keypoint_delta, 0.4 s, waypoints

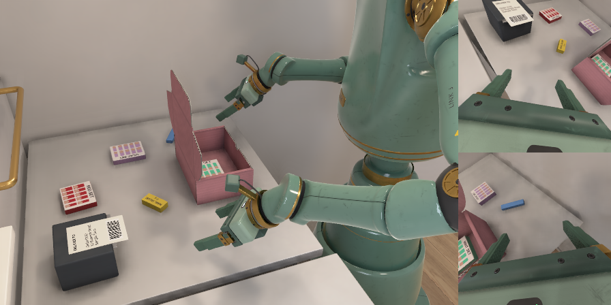R -10 631 1146, -73 66 16, 20 -1 98, 110. L -32 624 628, -71 64 30, 39 0 92, 90. Base. Camera 712, 0 57 82, 100 0 0

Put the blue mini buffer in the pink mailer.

R380486511545527466504528472 L500500500 B500500500
